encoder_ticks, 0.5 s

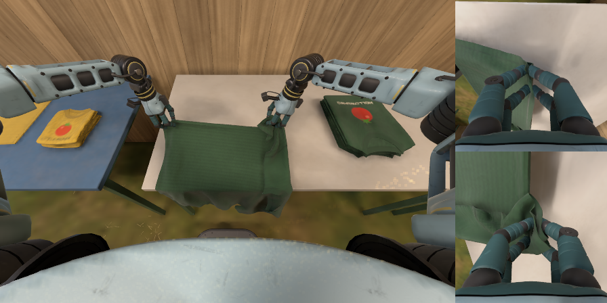R joints 99 41 -109 85 -74 71 -140, 537 -179 121, 0 17 -98, 100 0 1, 0, tips 18 0 130, 19 11 132, -19 8 132, -19 -8 132. L joints 107 45 -121 85 -68 67 32, 535 233 121, 1 -17 -98, 100 0 1, 0, tips 19 0 129, 19 -12 133, -19 -7 132, -19 5 131. Torso joints 688. Base. Head 0 58. Camera 122 0 573, 53 0 -85, 0 -100 0
3175,2512,804,3013,1204,2851,451,0,18,0,130,19,11,132,-19,8,132,-19,-8,132,3262,2565,675,3018,1279,2810,2409,0,19,0,129,19,-12,133,-19,-7,132,-19,5,131,688,0,0,2048,2049,2708

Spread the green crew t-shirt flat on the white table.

3177,2515,803,3018,1202,2851,452,0,19,28,110,19,-33,96,-19,-35,95,-19,35,95,3264,2568,674,3021,1278,2811,2410,0,19,-27,110,19,35,95,-19,36,96,-19,-35,96,688,117,0,2051,2048,2707
